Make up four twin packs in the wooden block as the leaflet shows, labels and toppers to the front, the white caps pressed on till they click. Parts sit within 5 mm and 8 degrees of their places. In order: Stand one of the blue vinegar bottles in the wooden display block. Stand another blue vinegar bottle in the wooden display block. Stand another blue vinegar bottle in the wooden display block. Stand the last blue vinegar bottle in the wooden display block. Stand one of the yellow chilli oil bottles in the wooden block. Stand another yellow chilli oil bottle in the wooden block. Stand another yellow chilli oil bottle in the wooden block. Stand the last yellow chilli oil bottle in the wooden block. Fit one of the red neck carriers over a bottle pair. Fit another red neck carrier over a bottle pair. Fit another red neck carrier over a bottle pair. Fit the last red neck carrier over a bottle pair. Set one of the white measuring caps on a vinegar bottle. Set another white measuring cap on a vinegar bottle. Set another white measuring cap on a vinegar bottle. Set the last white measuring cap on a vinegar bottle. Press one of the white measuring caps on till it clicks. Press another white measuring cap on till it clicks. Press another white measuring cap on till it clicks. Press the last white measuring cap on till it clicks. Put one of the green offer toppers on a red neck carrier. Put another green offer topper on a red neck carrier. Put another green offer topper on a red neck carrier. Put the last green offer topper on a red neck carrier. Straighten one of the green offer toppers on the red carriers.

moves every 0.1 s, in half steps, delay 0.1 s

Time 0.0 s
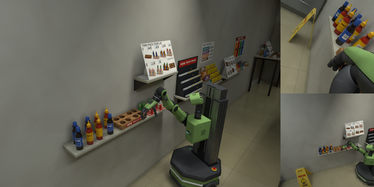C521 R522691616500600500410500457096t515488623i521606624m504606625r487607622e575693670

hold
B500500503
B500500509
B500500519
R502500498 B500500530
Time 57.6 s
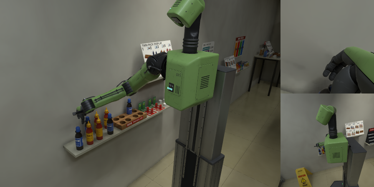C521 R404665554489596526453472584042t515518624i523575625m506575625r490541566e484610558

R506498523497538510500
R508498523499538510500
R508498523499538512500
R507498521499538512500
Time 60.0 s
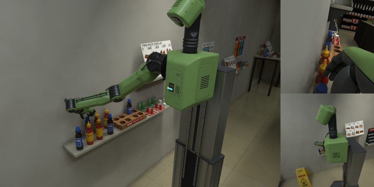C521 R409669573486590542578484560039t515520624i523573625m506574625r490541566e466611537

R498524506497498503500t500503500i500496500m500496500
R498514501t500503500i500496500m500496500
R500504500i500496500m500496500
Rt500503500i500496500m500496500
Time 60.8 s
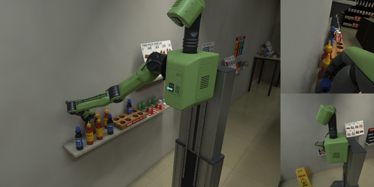C521 R408674574484590541578486561023t515527624i524565626m506564625r490541566e466612536

R499498498t500501500i500499500m500501500
R493486494t501507499i499496499m500499499r500500499
R487474486500498500500t501513497i499493498m500496498r500500497
R477462472498490499500
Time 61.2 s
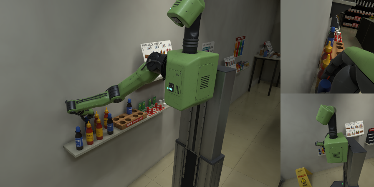C521 R408672573484590540577486562022t515527624i524564626m506564625r490541566e466612536

R470458460496480501500i499493498m500494498r500500497
R469454456496470501500t502512497i499493498r500500497
R474454459498466499500t502514496i499492498m499494498
R478454462500464500500t502515496i499491498m499493498r500500497
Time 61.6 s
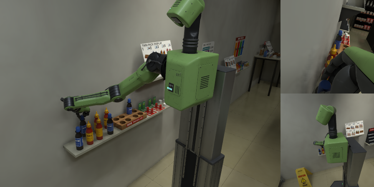C521 R401664565478591535566488574020t515528624i524563625m507563625r490541562e467612538

R481456465500464500500t502516496r500500497
R483456466502462501500
R485454466504462501500r500501497
R489452466504464501500
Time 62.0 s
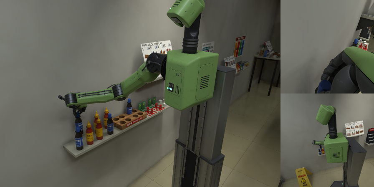C521 R397654558469591529544487589019t515528624i524563626m506562625r490541558e470612543

R489450466506464502500
R491448466506464502500r500501499
R494444465508464502500
R494440465510466503500
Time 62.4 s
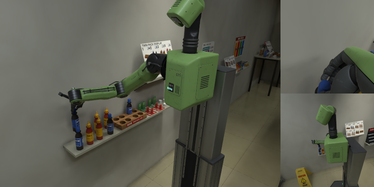C521 R395644550461589523520483597019t515528624i524563626m506562625r490542556e473610549

R495436465510466503500
R497434466512466503500
R499436468512470503500
R500448473510476503500
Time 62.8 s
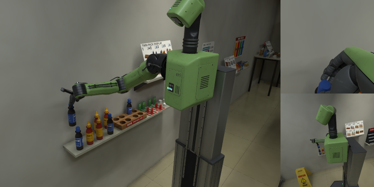C521 R393631543454587520496476597019t515528624i524563626m506562625r490542556e473605555

R500460479508482502500
R501476488506488502500
hold
hold
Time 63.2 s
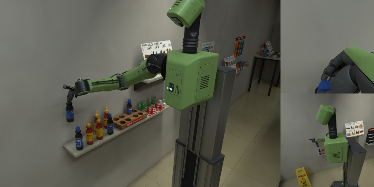C521 R393624540451585519485471594019t515528624i524563626m506562625r490542556e473600558

hold
B497500498
B486500493
R502498501 B472500486
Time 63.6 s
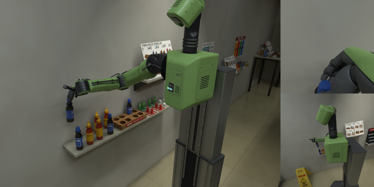C521 R394624541451585519486471595019t515528624i524563626m506562625r490542556e473600558

B458501480
B447501474
B440501471
R506496501 B438502471
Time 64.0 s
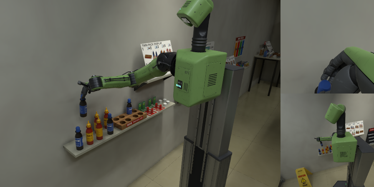C521 R413624562452585522492471595019t515528624i524563626m506562625r490542556e491600572

B440502471
B447501474
B457501480
B470500485
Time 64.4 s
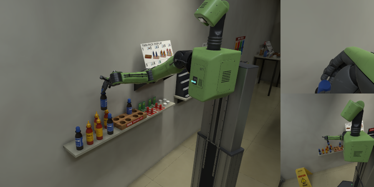C521 R441624588454585526500471596019t515528624i524563626m506562625r490542556e519600592

R495500493 B484500493
hold
hold
hold
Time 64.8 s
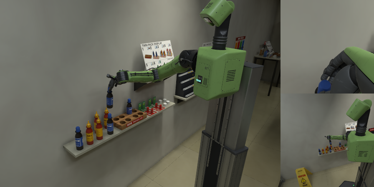C521 R448624593454585526501471596019t515528624i524563626m506562625r490542556e529600598

hold
hold
hold
hold
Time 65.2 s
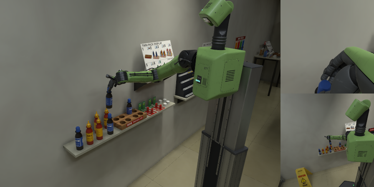C521 R447624593454585527501471596019t515528624i524563626m506562625r490542556e529600597

hold
R488498513498508498500
R480498530494516495500
R480500554497524492500
